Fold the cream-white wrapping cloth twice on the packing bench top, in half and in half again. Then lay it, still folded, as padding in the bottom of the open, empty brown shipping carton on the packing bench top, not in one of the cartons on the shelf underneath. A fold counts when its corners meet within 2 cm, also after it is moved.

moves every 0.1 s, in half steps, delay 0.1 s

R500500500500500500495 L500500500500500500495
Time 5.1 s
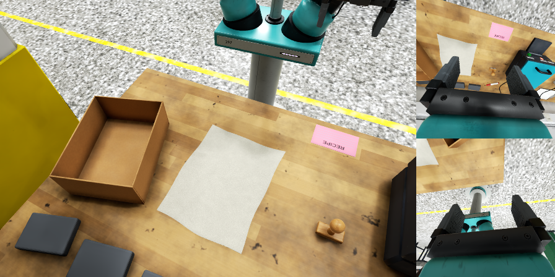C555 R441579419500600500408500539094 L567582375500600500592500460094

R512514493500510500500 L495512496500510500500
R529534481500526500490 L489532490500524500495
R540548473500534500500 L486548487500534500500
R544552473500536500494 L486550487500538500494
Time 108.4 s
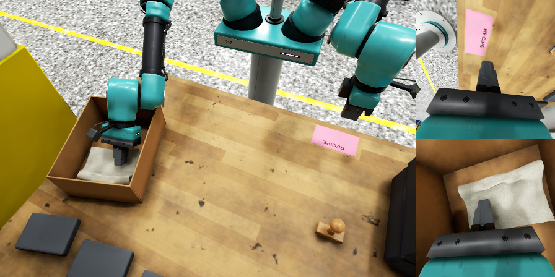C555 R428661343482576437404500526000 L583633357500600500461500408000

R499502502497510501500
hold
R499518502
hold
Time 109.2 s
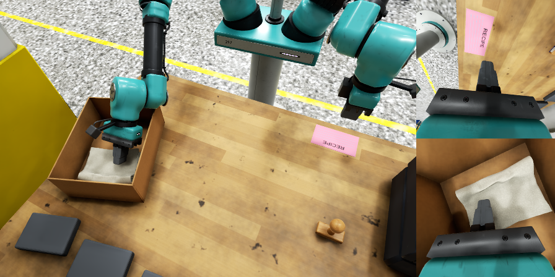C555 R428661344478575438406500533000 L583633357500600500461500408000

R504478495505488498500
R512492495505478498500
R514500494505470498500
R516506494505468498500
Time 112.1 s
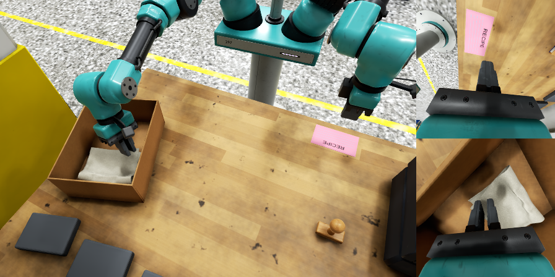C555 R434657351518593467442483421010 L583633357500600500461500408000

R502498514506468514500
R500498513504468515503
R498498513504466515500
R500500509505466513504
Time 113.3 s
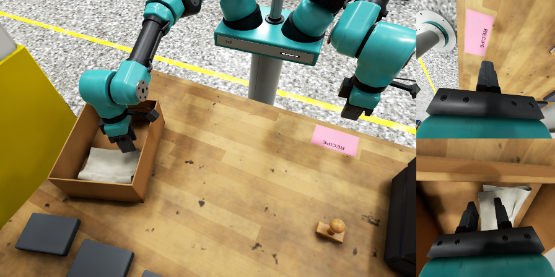C555 R434656356506598482518481403035 L583633357500600500461500408000

R499500502501466512500
R498500499503466512505
R498500499500466513500
R500502500501466512503
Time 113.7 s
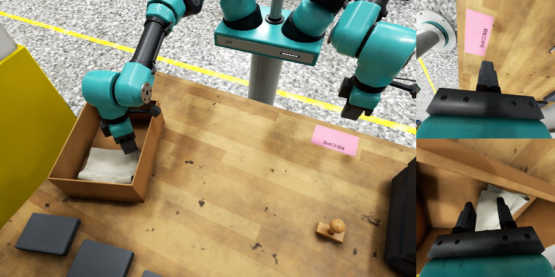C555 R434657356502599484544485411044 L583633357500600500461500408000

R499502502502466510500
R503506499502464505504
R503504499501464503500
R505506498501464503503
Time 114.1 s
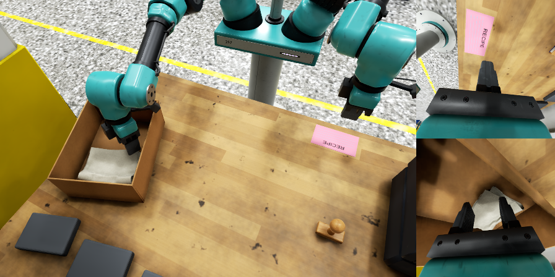C555 R434657356498599485567490426051 L583633357500600500461500408000

R504506500503464504500
R505508498503464504503
R504508497502464501500
R503508499502466501500
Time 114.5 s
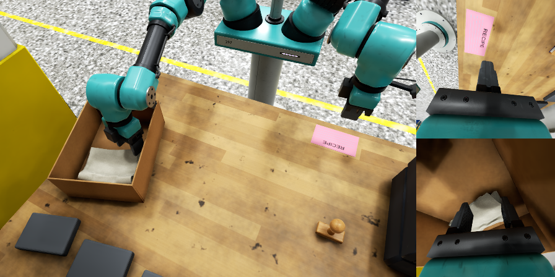C555 R435659356500599486584493447057 L583633357500600500461500408000

R502514501502478501500
R503518499
R501514498
R500504500
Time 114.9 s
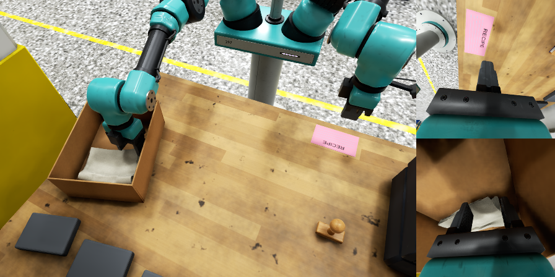C555 R435661355502599488592494462057 L583633357500600500461500408000

hold
hold
R497504501501500503505
R495508502499500506509
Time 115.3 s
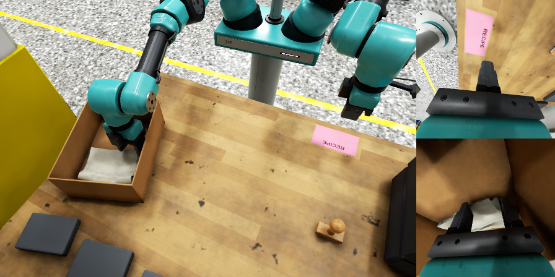C555 R435662355502599488592494461057 L583633357500600500461500408000

R495512502501502507500
R496510503501502507500
R499510502
R499506502
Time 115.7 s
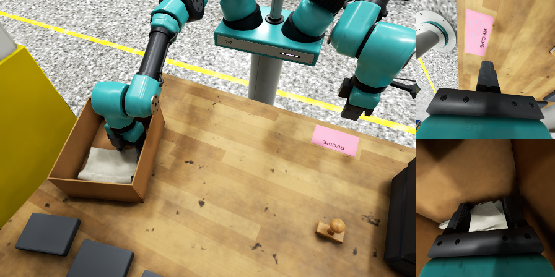C555 R435664356497599488592498461066 L583633357500600500461500408000

hold
R500504500
R497502501
R495502502500500500496
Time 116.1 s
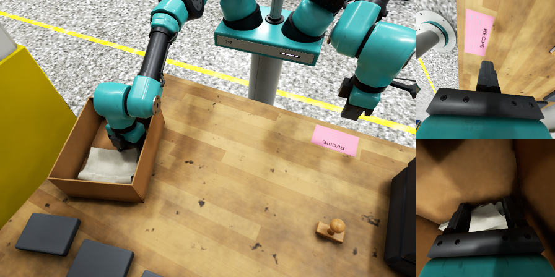C555 R434665356496599488592499461066 L583633357500600500461500408000

R495500502
R496500503500500500494
R496500503
R495500502500500500496
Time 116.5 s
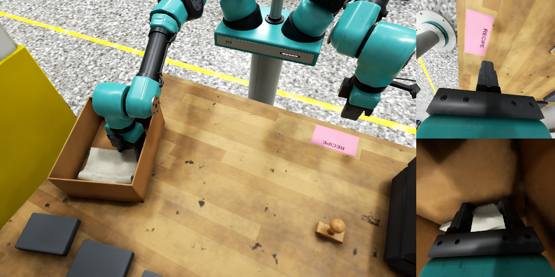C555 R434665356496599488592499461058 L583633357500600500461500408000

R495500502
hold
R497500501500500500496
hold
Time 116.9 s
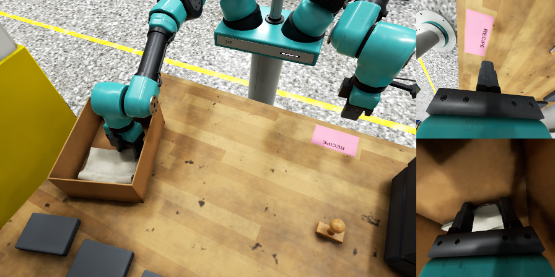C555 R433665357496599488592499461054 L583633357500600500461500408000

R500500500
hold
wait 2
R500494500
R500488500500500500508
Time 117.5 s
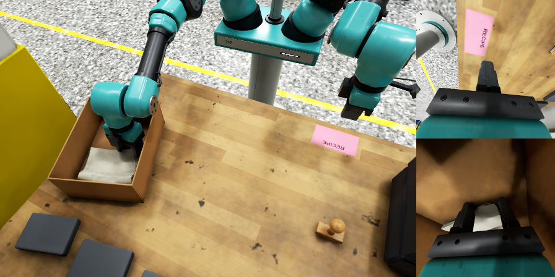C555 R432665357496599488592499461050 L583633357500600500461500408000

R500482500501500498500
R498482499499500497524
R488480492497500501500
R479480488496502507500
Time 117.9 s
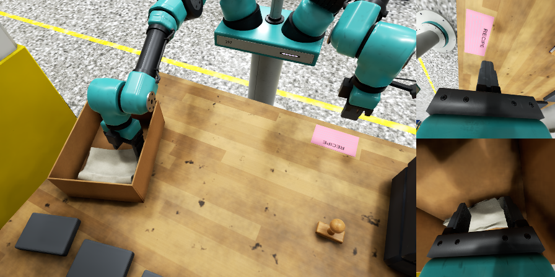C555 R432661357497599488592498461071 L583633357500600500461500408000

R485490490
hold
R500500500
hold
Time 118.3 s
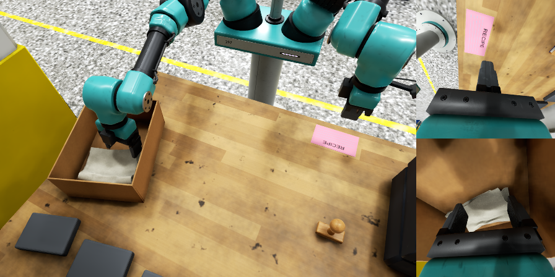C555 R430659355494599486592500460080 L583633357500600500461500408000

hold
R475502506496500503514
R454504511495502506500
R452508512
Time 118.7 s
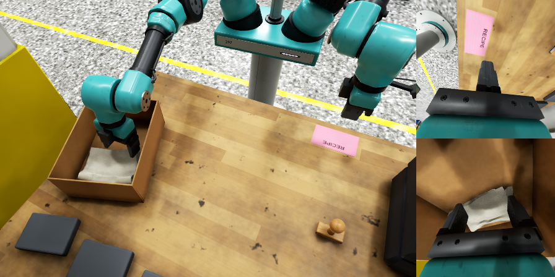C555 R426659356493599485592501460084 L583633357500600500461500408000

R469514505499500502500
R479518503
R488516501
R496514500
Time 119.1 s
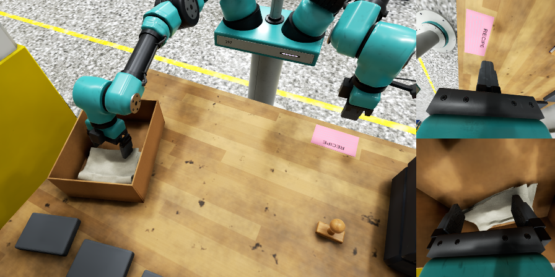C555 R420662357491598484591502459094 L583633357500600500461500408000

R500512500
R500508500
R500504500
R504502500
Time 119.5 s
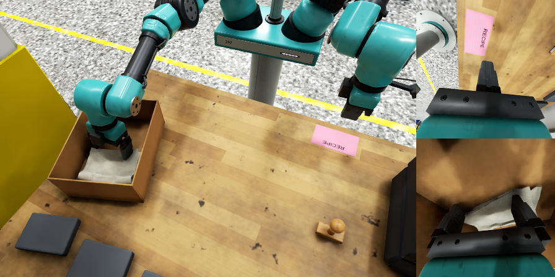C555 R419665357491598484591502459094 L583633357500600500461500408000

R509500500
R512500497
R517500497
R520500496
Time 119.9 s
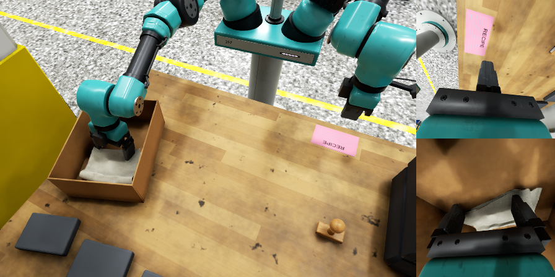C555 R421665357491598484591502459094 L583633357500600500461500408000

R520500496
R520502496
R520500496
R520500496
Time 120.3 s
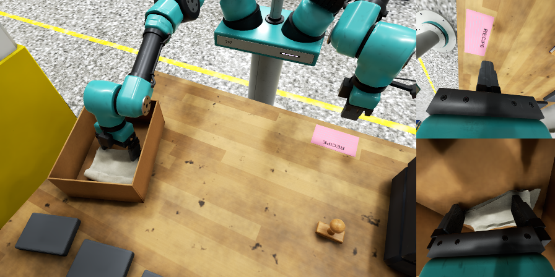C555 R426665356491598484591502459094 L583633357500600500461500408000

R517500497
R512500499
hold
hold
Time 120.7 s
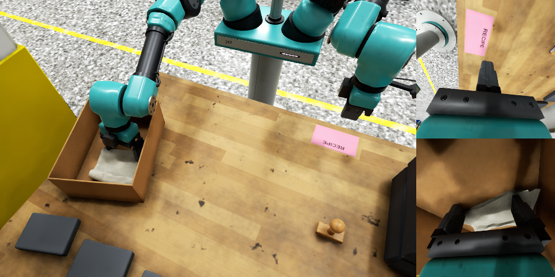C555 R429665356491598484591502459094 L583633357500600500461500408000

hold
R504500502500502500500
R508500502498506499500
R511500501498506499500
R508500502501506498500
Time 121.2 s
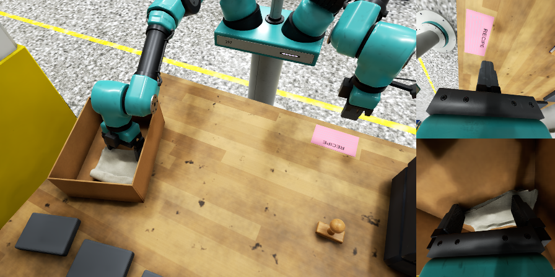C555 R430665356491598483590501457094 L583633357500600500461500408000

R508500502501506498500
R508502502
R508500502500504500500
R506502501
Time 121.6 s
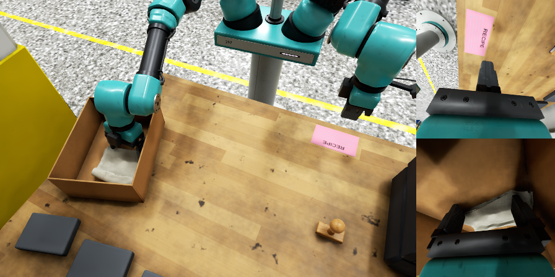C555 R432665356491598484589500454094 L583633357500600500461500408000

hold
hold
R501500498
hold
hold
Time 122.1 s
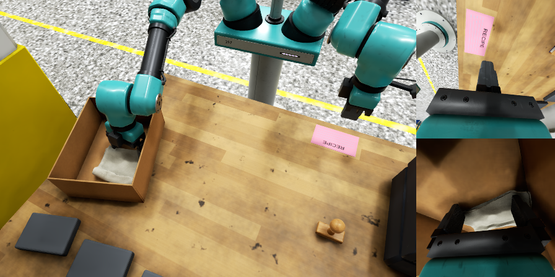C555 R432665356491598484588500453094 L583633357500600500461500408000

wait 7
R500498500
R500496500
R500494500
R500492500
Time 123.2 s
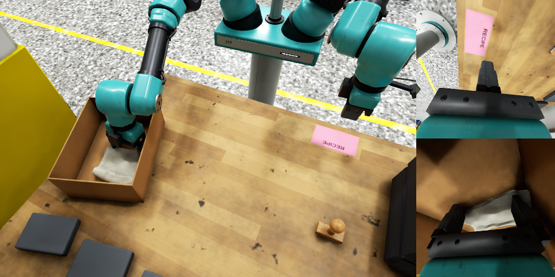C555 R432664356491598484588500453094 L583633357500600500461500408000

R500488500
R499484502
R497476501
R497468501
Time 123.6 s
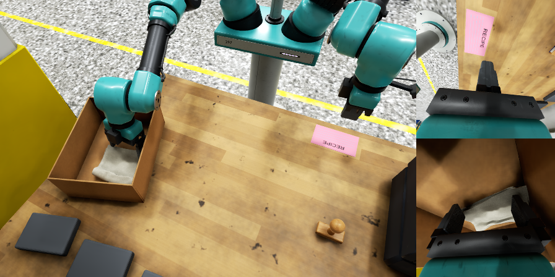C555 R432662356491598484588500453094 L583633357500600500461500408000

R496464507499500497500
R496462513501500494500
R497464514504500493500
R501472512505498494500
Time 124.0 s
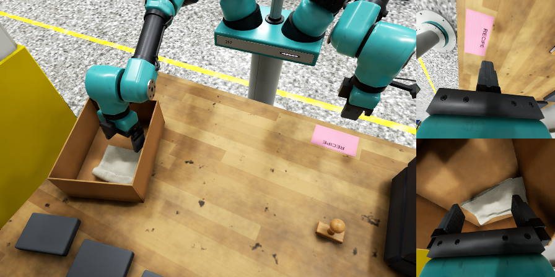C555 R431654358494599485588498453094 L583633357500600500461500408000

R501482507
hold
hold
hold
R504474506501510498500 L500500500500500500540
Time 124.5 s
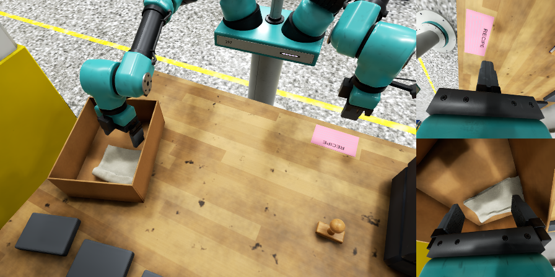C555 R432651359496599487588497453094 L583633357500600500461500408000

R507446512502518496500 L500500500500500500540
R513430520500522496500 L500500500500500500540
R515438523501526494500 L500500500500500500540
R513450524503530495500 L500500500500500500540
